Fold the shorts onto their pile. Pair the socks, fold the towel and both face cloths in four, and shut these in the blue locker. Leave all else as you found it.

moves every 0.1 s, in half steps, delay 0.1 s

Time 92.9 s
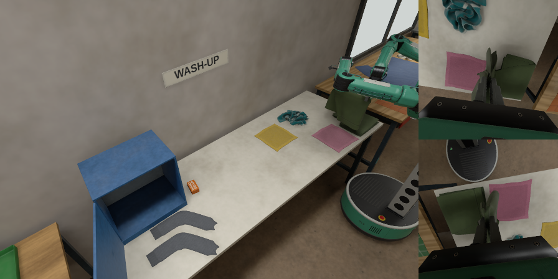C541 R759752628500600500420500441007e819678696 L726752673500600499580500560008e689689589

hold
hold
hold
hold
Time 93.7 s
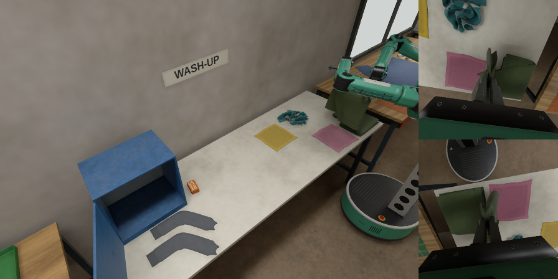C541 R759752628500600500420500441007e819678696 L726752673500600499580500560008e689689589

hold
hold
hold
R514516497 L516516496
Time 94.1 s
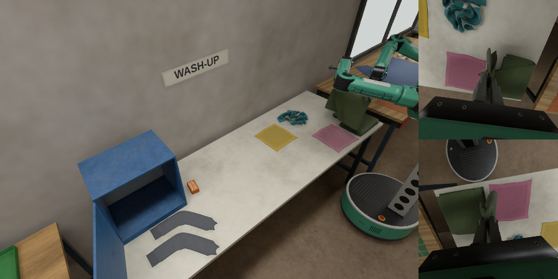C541 R759752628500600500420500441007e819678696 L726752673500600499580500560008e689689589

R525534494500502500500 L526534496500502500500
R532544495500504500500 L534546496500504500500
R530542497 L533542501
R530540504 L530540506
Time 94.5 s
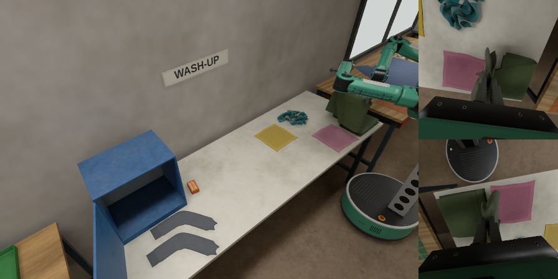C541 R763758627500600500419500442007e819681697 L730758672500600499581500559008e689692590

R529538510 L527536512
R528536516 L528536514
R528534516 L528534516
R526534517 L526534517
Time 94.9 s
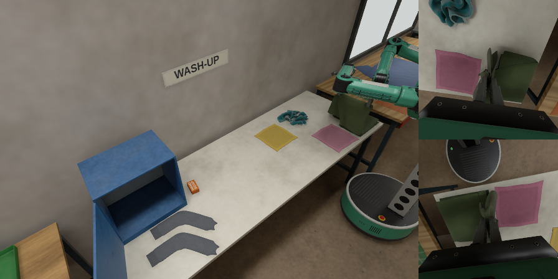C541 R768766629500600500419500442007e822686700 L736766674500600499581500558008e692696595

R526534515 L526534517
R528534514 L526534517
R528534516 L528534516
R531534518498500502500 L531534518500502502500
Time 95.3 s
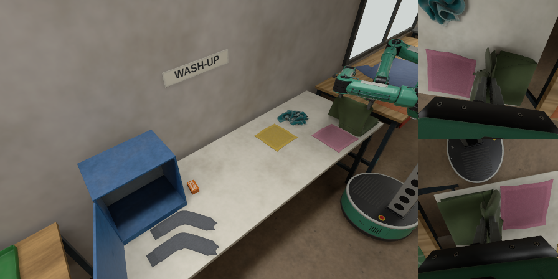C541 R773774633500600500418500442007e826690703 L741774678500600499581500558008e695701600

R533532521497502503500 L533532521
R536532523497500505500e542518523 L536532523498500502500
R536532523497500505500e544518523 L536530523
R533532521497500505500e547516524 L535530521501500504500
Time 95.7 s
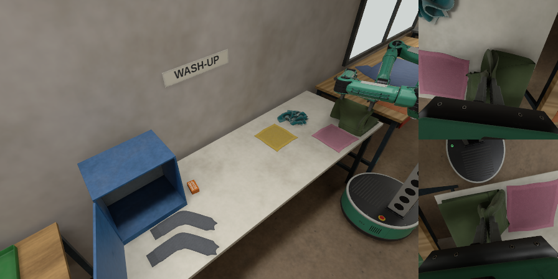C541 R779781637498600498418497442007e833694707 L747781683499600498582501558008e700705607

R533532521497500505500 L533530521501500504500
R533530519497500505500 L533530521498500502500
R533532521495500505500 L533532521498500502500
R533532521495500505500 L533532521498500502500
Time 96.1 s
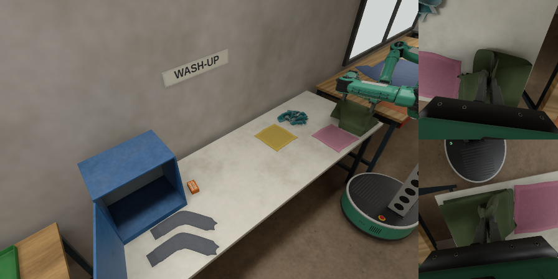C541 R786788642494600496419493442007e842698711 L754788687498600498581503558008e707709614

R533532521497500505500 L535530521
R533530521497500505500 L533530521500500502500
R533532519497502505500 L533532519499500504500
R533532519497502505500 L533532519
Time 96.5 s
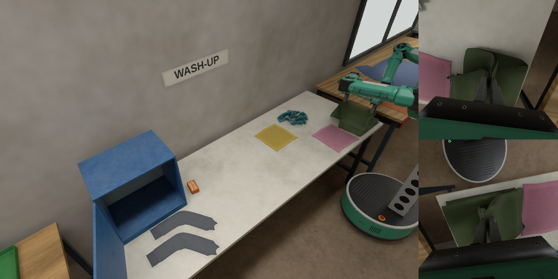C541 R793795647491599493419488442007e853703715 L761795692496600497581505558008e714714620

R533532519497500505500 L533530521
R533532521495500505500 L532532522500500502500
R531532520495500505500e552516505 L533532519499500504500
R531532520497500505500e550512505 L533530519
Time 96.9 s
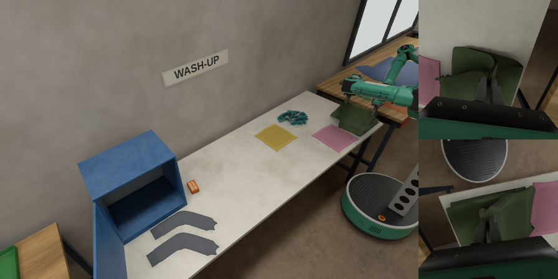C541 R800802652487599490419484443007e864707717 L768802697494600495581507558008e723718626

R531532520497500505500e550512503 L533530519
R532532522497500505500 L531532520500500502500
R531532520497500507500e563526498 L531532520498500502500
R531532520497500507500e572538494 L533532521
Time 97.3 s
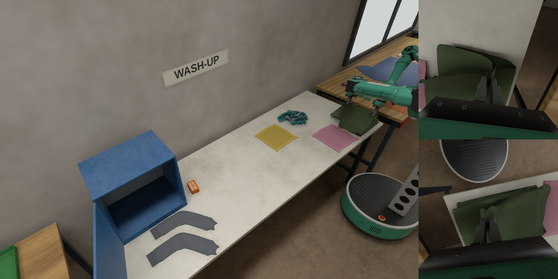C541 R807810657484598488420480444007e875710717 L774809702492600494581510558008e733723630

R532532522497500505500 L533532521500500502500
R532532522497500505500 L533532519500500502500
R529530518497500505500e553518490 L529528518500500502500
R519518510e539518491 L519516510
